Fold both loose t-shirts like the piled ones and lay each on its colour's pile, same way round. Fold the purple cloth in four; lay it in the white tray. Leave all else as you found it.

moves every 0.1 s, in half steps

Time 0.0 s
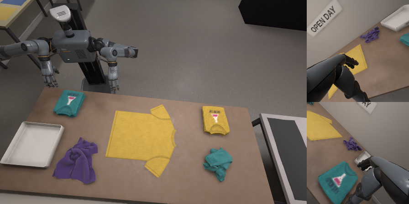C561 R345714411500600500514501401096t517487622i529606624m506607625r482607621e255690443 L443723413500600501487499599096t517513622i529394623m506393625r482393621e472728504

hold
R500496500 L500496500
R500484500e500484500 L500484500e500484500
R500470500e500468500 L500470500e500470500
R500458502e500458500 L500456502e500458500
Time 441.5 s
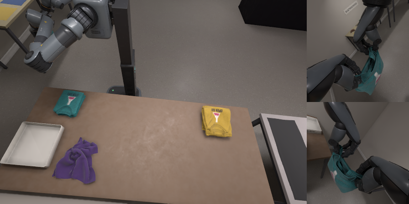C561 R314687505507600500412506452002t515543621i525559624m506563625r487556622e371651598 L315687476507600500591494458002t518456621i525438624m506438624r487443621e369642381

B512501579
B511501581
B512501582
L502500498i499516494 B512501584
R502500500500498500500 B512501585
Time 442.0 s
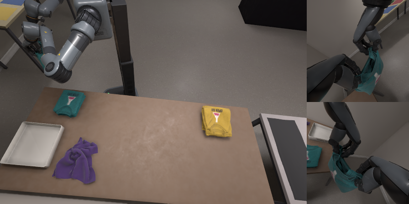C561 R309687467507600502431506428002t516543621i525560624m506563625r487556622e335651574 L319687440507600502599494487002t518456621i525438624m506438624r487443621e399642366

B512501585
B512501584
B512501583
B512501581
B512501577
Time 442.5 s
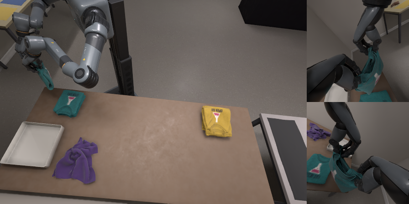C561 R315687433506600504454506411002t516543621i525560624m506563625r487556621e308651538 L332687409506600504599494515001t517456621i525439624m506438625r487443621e433642360

Lt503481491 B511501573
R500498502 Lr500501500 B510501569
Li499516494 B509501564
L502498502 B508501559
Rt503520491 B508501553
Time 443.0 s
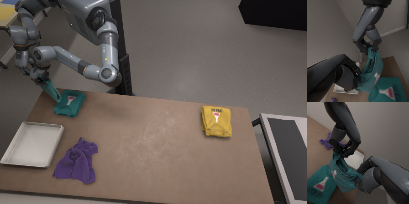C561 R330687401505600506481506402002t517543621i525560624m506563625r487556621e294651504 L353687383504600505590494542001t517456621i525439624m506438625r487444621e460642364

L500498502 B507501547
R498500502 B506501540
Rr500499499 B505500533
R498500504500502500500 B504500526
B502500518
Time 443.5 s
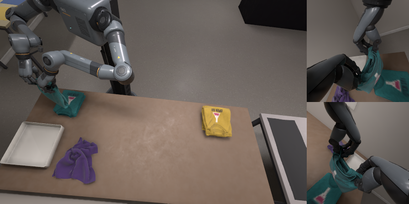C561 R341687387504600506495506400002t517543621i525560625m506563625r487555621e291651484 L366687372504600506583494555001t516456621i525439624m506438625r487444621e475642369

L500500502 B501500511
L498500502
hold
hold
hold
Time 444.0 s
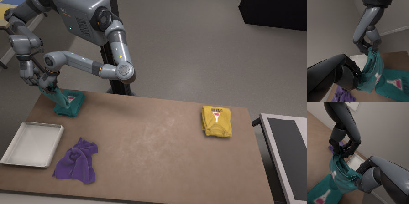C561 R342687385504600506496506400002t517543621i525560625m506563625r487555621e291651482 L367687371503600506582494556001t516456621i525439624m506438625r487444621e476642369

L502498500
hold
hold
hold
hold
L500500500
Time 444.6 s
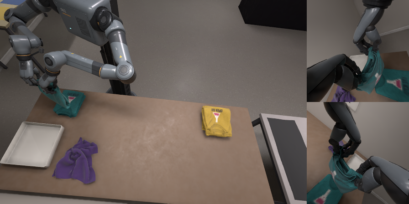C561 R342687385504600506496506400002t517543621i525560625m506563625r487555621e291651482 L367687372503600506582494556001t516456621i525439624m506438625r487444621e476642369

hold
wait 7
R499502508502498500500 L501502510502498500500
R498504516504494498500 L501504522504494498500
R495506524506490497500 L502506534506490497500
R492510531508488497500 L501508542508488497500
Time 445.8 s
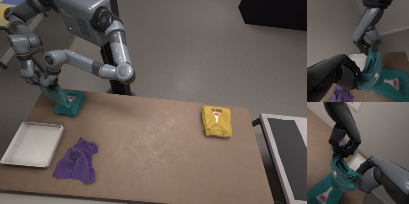C561 R342687388504600508499508400002t517543621i525560624m506563625r487555621e290650484 L367687375504600508581492559001t516456621i525439624m506438625r487444621e475644370

R492514533508486497500 L501512546508488497500
R494516534508486497500 L501514546509486495500
R494516534508486497500i499484494 L503518545509486495500
R494518532508486497500 L503518543510486497500
R496520532510486497500 L503518543510488497500
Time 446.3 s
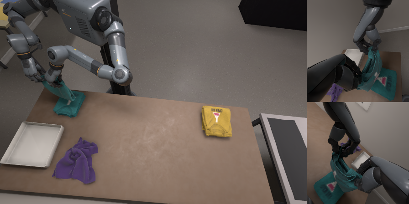C561 R340692397506598517514516402002t517543621i525560625m506562625r487555620e288646491 L368692388505598518571484568001t516457621i525439624m506438625r487444621e471650371

R496520534510486497500 L503520543509488495500
R498520532508488497500 L501520542509488495500
R498522532510490497500 L503522543510488497500
R498526532510490497500 L503524541510490499500
R498528532510490499500 L503526541508492499500
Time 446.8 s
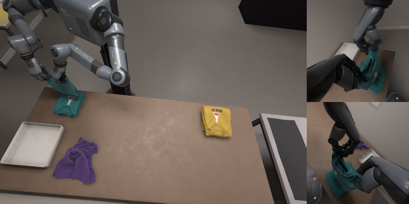C561 R340698406506596526525524406002t518543621i525560625m506562624r487555620e288644496 L368698400505596527563476574001t516457621i525439624m506438625r487444621e467657374

R498530532510492499500 L504530539508492497500
R498534532510492499500 L504532539510492497500e491520511
R498536532508492499500m500491497 L504534539510492497500
R498534530508492499500 L502532538508492499500
R499530526508492499500 L502528530506494499500
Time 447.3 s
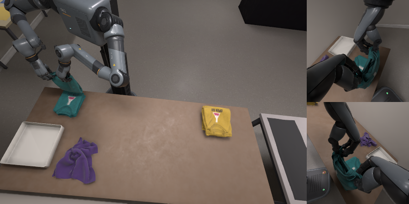C561 R341706415505594534532531411002t518543621i525560625m506562625r487555620e288644500 L369706411505594535557469576001t516457621i525439624m506438625r487444621e465664377

R500522518506494499500t503521490i499483493m500491496 L503522523506496499500
R499512508r500499500
R498504502 L502504502
L502500500500500500500
L502500500
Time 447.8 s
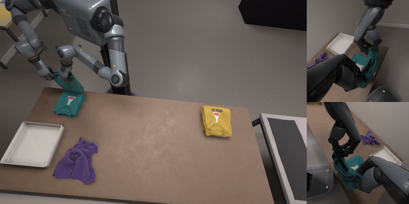C561 R341709418505593537535533412002t518542621i525560625m506561625r487554620e288644500 L369709414505593537555467576001t516457621i525439624m506438625r487444621e464666379

hold
hold
hold
hold
hold
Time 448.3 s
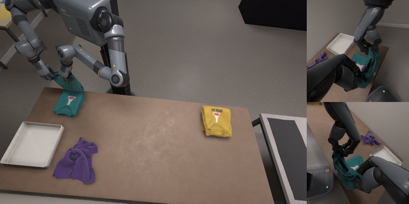C561 R341709418505593537535533412002t518542621i525560625m506561625r487554620e288644500 L369709414505593537555467576001t516457621i525439624m506438625r487444621e464666379

hold
hold
hold
hold
hold
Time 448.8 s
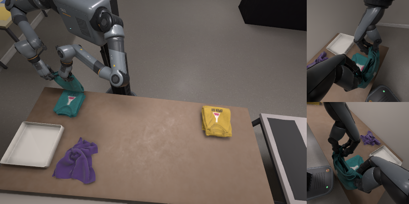C561 R341709418505593537535533412002t518542621i525560625m506561625r487554620e288644500 L369709414505593537555467576001t516457621i525439624m506438625r487444621e464666379

R498502500 L500502500
R499510506 L500510504
R499520512 L501520510
R496530514502500500500 L500530514502500500500
R495536511504500500500 L499534512
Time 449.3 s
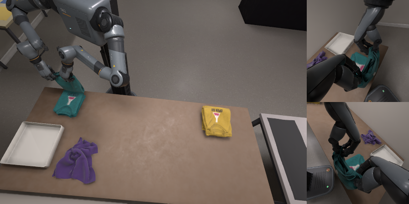C561 R341713420505592538535534413002t518542621i525560625m506561625r487554620e289645502 L369713416505593538555466576001t516457621i525439624m506438625r487444621e464667380

R496532504504500500500 L498532504504500498500
R495524493506500501500 L497524494506500499500
R495516477508500501500 L499516476508500499500
R495512461508500499500 L499512460510500499500
R495512453510500499500i499483494 L498512451510500499500e514478486
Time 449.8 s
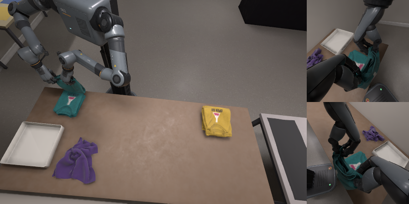C561 R340719416506590543535538415002t518542622i525560625m506561625r487554620e290650496 L368719413505590543555461574001t516457621i525439624m506438625r487444621e466668381

R495512453510500499500 L498512451510502499500
R495512455508500499500 L497514455508502499500
R495514459508500501500 L497514459508500499500
R495516461508500501500 L498516462508500499500m500508497
R495518461506500501500 L499518460508500499500
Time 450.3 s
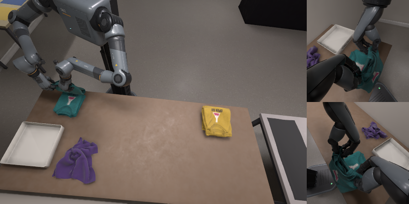C561 R339722406506586550536545418002t518542622i525559625m506561624r487554620e293655483 L367722403506586550554455571001t516457621i525439624m506438625r487444621e468664378

R495520461506500499500 L497520459506500501500
R494520463508500499500 L496520461506500501500
R494522465508500501500m500491497 L498522464508500499500
R496522465506500501500 L498522464508500499500
R496522465506500501500 L498522464506500499500
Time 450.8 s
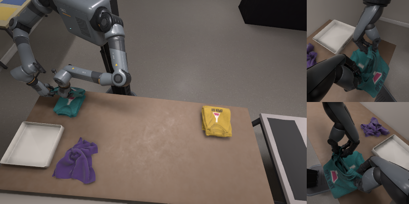C561 R338728396507582557536551422002t518542622i525559625m506561625r487554620e297659471 L366728393507582557554449567001t516457621i525440624m506438625r487444621e467663378

R496524467504500500500m500491496 L498522466504500500500
R494524467504500500500i499483493 L498524468504500500500
R496526467504500500500t502523489 L498528468504502500500i499516495
R496526467504500500500 L498528468504502500500
R495528471504500500500 L498528468504500500500t504480491
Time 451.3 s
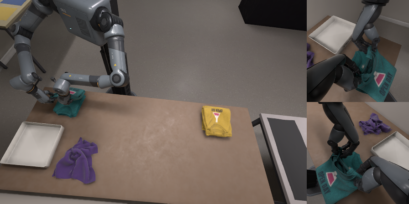C561 R337735387508579561537554424001t518542622i525559625m506560625r487554620e303661461 L365735384508579560554446564001t516457621i525440624m506439624r487444621e465664377

R495530471504500500500 L498530470504500498500t504479491i499516494m500508497r500501500
R495530473 L500530470504500498500t504478490
R495530475 L499530472m500509497
R495532477 L499532476498500502500r500501500
R496534479498500502500 L499534478m500509496e486502500
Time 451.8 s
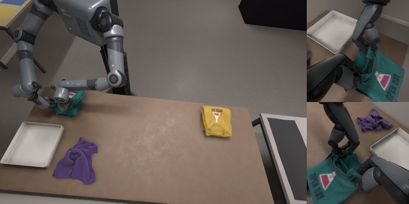C561 R336743381508578562537556426001t518542622i525559625m506560625r487554620e310663452 L365743377508578562554444563001t516458622i525441625m506439625r487445621e461665378

R496532479 L498534480i499516494
R496528483498500502500 L500528482498500500500
R497522490 L502522486
L501512492
R498502498
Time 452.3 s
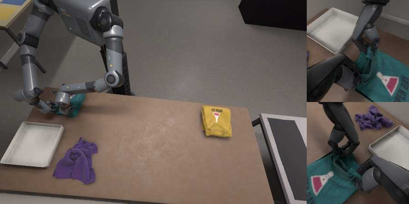C561 R336749377508578562537555425001t518542622i525559625m506560625r487554620e315664447 L364749374508578562554444564001t516458622i525441625m506439625r487445622e457666379

R498500500
hold
hold
hold
R498504498496500502500 L503504494496500502500
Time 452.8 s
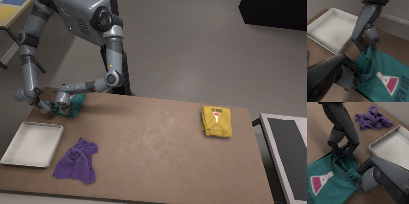C561 R336750377508579561536555425001t518542622i525559625m506560625r487554620e315664447 L364749374508579561554445564001t516458622i525441625m506439625r487445622e457666379

R498508496492500501500t502520491i499484494 L501508492490500501500t504480491i499515494
R497508494488500501500t502517493i499487495m500493497 L501510490486500500500t503483493i499513495m500507497
R497506492484500502500t501515494 L501508490486500502500t503485494i499512496m500506497
R499504494484500502500t501510496i499491497m500495498r500501501 L501504492486500502500t502490496i499509497m500505498r500499499
R500502496486500502500t499500500i500497499m500498499r500505501 L501502492486498502500t501501500i500503499m500502499r500496500
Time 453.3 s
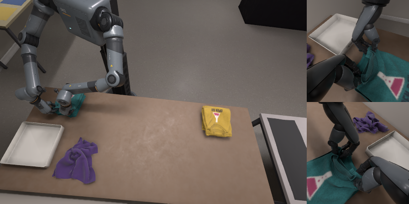C561 R336752375507585552536547419002t518541622i525559625m506560625r487554621e313666451 L364752372507585553554453569002t516458622i525440625m506439625r487445621e458667380

R500500496486500502500t499491502i500503500m500502500r499508500 L501500494486498502500t501510502i500498500m500499500r499492500
R500500496486500502500i500502500m500501500r499506500 L501500494486500502500i500499500m500500499r500495500
R500500498486500502500t499488501i501506500m500505500r499507500e484500520 L501500494484500500500t500512501i501495500m500495500r499493500
R502500496484500502500t500496500i500502500m500501500r500502500 L498500496484500502500t500505500i500498500m500499500r500498500
R502500496484502502500t500494500i501506500m500505500r499506500 L496500496484498502500t500506500i501494500m500494501r499494500
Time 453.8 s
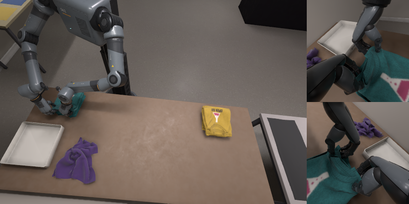C561 R336752373504592538534535413018t517529624i525564625m506564625r486564621e310667457 L364752370505592539555465576018t517471624i525436625m506436625r486436621e460669381

R502500498484502502500t500499500i500501500m500501500r500502500 L498500496482498502500t500501500i500498500m500498500r500498500
R500500496482500502500t500494500i501506500m500506500r499506500 L498500496482498502500t500505500i501494500m500494500r499494500
R501500494482500502500t500498500i500501500m500502500r500501500 L501500494482498502500t500501500i500499500m500499500r500499500
R499500490482502502500t500495500i500504500m500505500r500505500 L499500490482498502500t500505500i500496500m500496500r500496500
R498502486482502502500t500499500i500501500m500501500r500501500 L498502486482500502500t500502500i500499500m500498500r500499500e498502502
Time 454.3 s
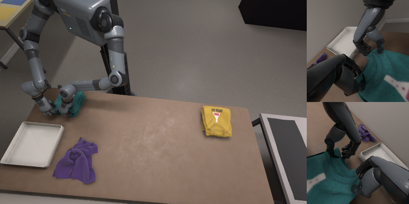C561 R336752371503597523532521408029t517524624i526569625m506570625r485570621e308669463 L363752367503597523554480582029t517476624i526430625m506431625r485430621e461671383

R499504478482500502500t500497500i500503500m500503500r500503500 L496504479482500502500t500503500i500497500m500497500r500497500
R497504473484500502500 L497504471484500502500
R497504471490500501500 L499504472490498501500
R495502471494502501500 L500502470
R498500470 L498502470498498500500
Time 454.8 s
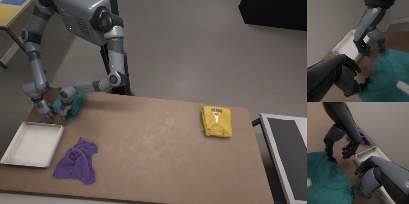C561 R335753364502599513532511406033t517522624i526571625m506572625r485572621e310670462 L363753360502599513554488583033t517478624i526428625m506428625r485428621e460671383

R497500471498502502500 L497502471496498500500
R495498475 L499500476
R494498483496502500500 L500496480498498502500
R495490487 L502490484
R495482489 L505482489t500501500
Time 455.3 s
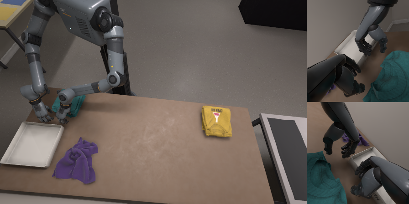C561 R333752357502599510530509405033t517522624i526572625m506572625r485572621e312670458 L362752354501599511553490584033t517478624i526428625m506428625r485428621e459671383

R493474491 L507474491498498500500
R491470493500502502500 L509472491
R490470497 L509470493
R492472499500502500500t500499500i500501500m500501500r500501500 L508470497500498500500m500499500r500499500e512484487
R492474501500504500500 L510474499500496498500
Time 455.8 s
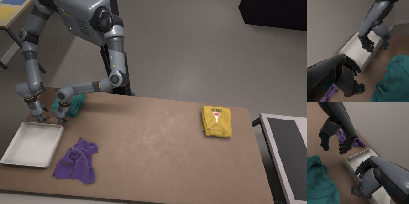C561 R331745356501599510529509405033t517522624i526572625m506572625r485572621e310668458 L364745352501599510551491585034t517478624i526428625m506428625r485428621e463667380

R492474501500504500500 L510474499
R492476501498504500500 L512474499498496500500
R492476501498504500500 L512476499498496500500i500499500
R492476503500504500500 L514478502498496500500
R492476503500504500500 L514476500498496500500
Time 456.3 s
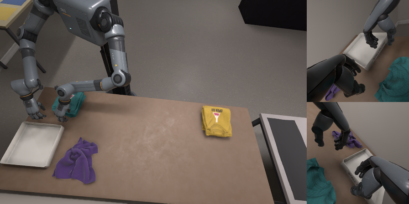C561 R329738356502600509525508403035t516521624i526572625m506573625r485573621e307666461 L368738352501600509548492588034t517478624i526427625m506428625r485427621e467665379

R494476501498504502500 L514476500
R492476503498504502500 L514476500500496500500t500501500
R492476503498504500500 L516478502500496500500
R492476503500504500500 L516478502498496500500
R491478505500504500500 L516476500498496498500
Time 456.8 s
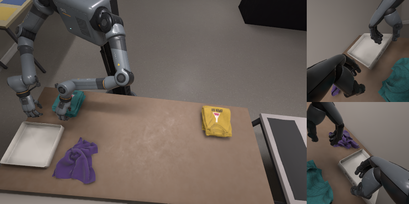C561 R326731357501600508521507403035t516521624i526572625m506573625r485573621e304665463 L372731352501600508544493589035t517479624i526427625m506428625r485427621e471663379

R491478505498504500500e487488509 L516476502498496498500
R493482505 L514482502
R496486504500502500500 L510488501500498500500
R498494504 L506494501
hold
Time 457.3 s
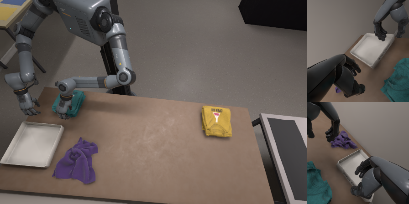C561 R325728358501600507519507402035t516521624i526572625m506573625r485573621e302663465 L375728352501600507543493590035t517479624i526427625m506428625r485427621e474661379

hold
L500500500
B501500501
B508500511
B520501528
R501502494 L501502494 B533501547
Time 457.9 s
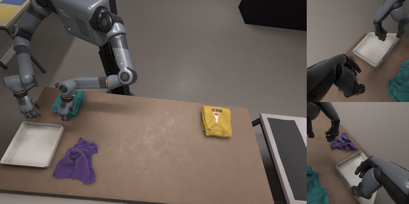C561 R329727350501600506524506403035t516521624i526572625m506573625r485573621e301663458 L379727347501600506538494592035t517479624i526427625m506428625r485427621e476661377

R502506486 L501506488 B541502558
B543502560
L502504496 B540502555
B530501540
B516501521
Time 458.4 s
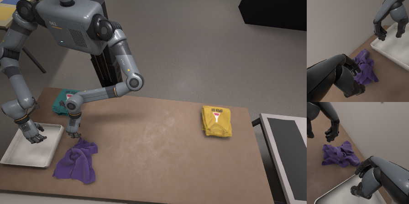C561 R348729315499600508542508410035t516521624i526572625m506573625r485573621e300663416 L398729321499600508520492598035t517479624i526427625m506428625r485427621e487661373

hold
R496492514 L497492512
R495496507498500500500
hold
hold
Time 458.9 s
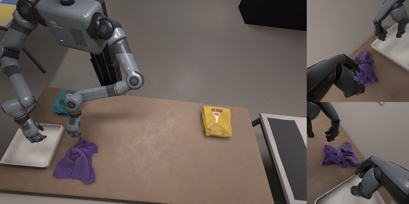C561 R347728317499600507542506409035t516521624i526572625m506573625r485573621e299663415 L397728323499600507520493598035t517479624i526427625m506428625r485427621e487661372

hold
L500500502
hold
R500498504
hold
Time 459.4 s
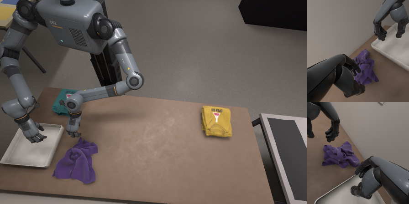C561 R347728317499600507542506409035t516521624i526572625m506573625r485573621e299663415 L397728323499600507520493598035t517479624i526427625m506428625r485427621e487661372

L505502493500504500500
L514500487500510500500
L522502482500518500500
L529504477498526500500
L534508472498530500500
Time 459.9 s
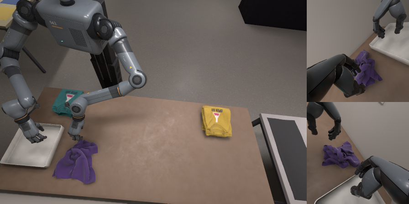C561 R347728317499600507542507409035t516521624i526572625m506573625r485573621e299663415 L401728319501600507532493594035t517479624i526427625m506428625r485427621e491658372

L534512470500532500500
L532516469500532500500
L528516471498530500500
L525518473498530500500
L523520475500530498500
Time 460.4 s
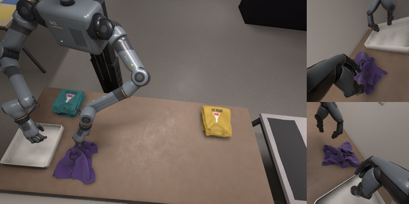C561 R348728317499600507542507409035t516521624i526572625m506573625r485573621e299663415 L411733310504600506560493580035t517479624i526427625m506428625r485427621e495651371

L521524476500532498500
L519524476498532500500
L519532476500530500500
L517540478500530500500e471476468
L512548479500530498500e460478463
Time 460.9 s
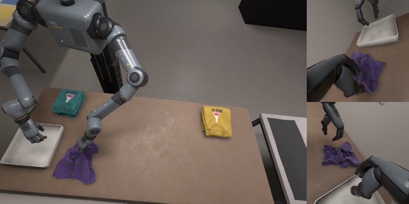C561 R348728317499600507542507409035t516521624i526572625m506573625r485573621e299663415 L416742303506600505580492559035t517479624i526427625m506428625r485427621e491645365

L512556479502530498500e448488464
L510554483502526498500e449500472
L506542487500520500500e459512485
R500500500 L503526494500514500500e476514495
L502510498
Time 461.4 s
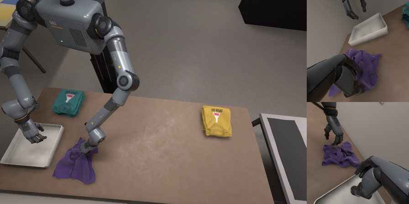C561 R347728316499600507542507409035t516521624i526572625m506573625r485573621e300663415 L417752299508600504590491543035t517479624i526427625m506428625r485427621e480645359

hold
hold
hold
L502506496498504504500
L505512493495508507500
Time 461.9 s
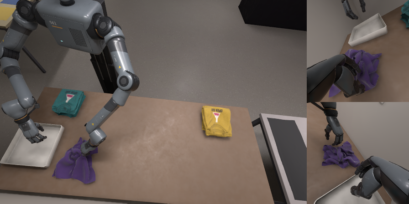C561 R347728316499600507542507409035t516521624i526572625m506573625r485573621e300663415 L418753299506600503591493541035t517479624i526427625m506428625r485427621e480647359

L509522491494512513500
L512524487494516517500
L513526489492518519500
L509526493492518519500
L506526497495510511500
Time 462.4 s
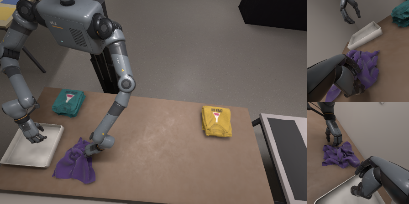C561 R348728316499600507542507409035t516521624i526572625m506573625r485573621e300663415 L420760297491600498596510527035t517479624i526427625m506428625r485427621e476660366

L502524500498504504500
L498522500
L500520500
L500518498
L500518500
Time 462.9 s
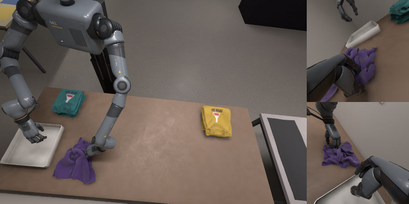C561 R347728316499600507542507409035t516521624i526572625m506573625r485573621e300663415 L420766297490599498596510526035t517479624i526427625m506428625r485427621e469665367

L500514500
L500510500
hold
hold
hold
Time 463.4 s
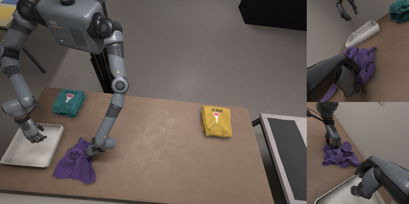C561 R347728317499600507542506409035t516521624i526572625m506573625r485573621e300663415 L420766297491600497596510526035t517479624i526427625m506428625r485427621e466665367

Lt500498500i500502500m500501500r500504500
L498508502t500493499i500505499m500502499r501507500
Lt501485497i499509498m500505499
R498500498 L494506499t501483497i499509498m500505499
L494504499t502479494i499511497m500507498r500502500
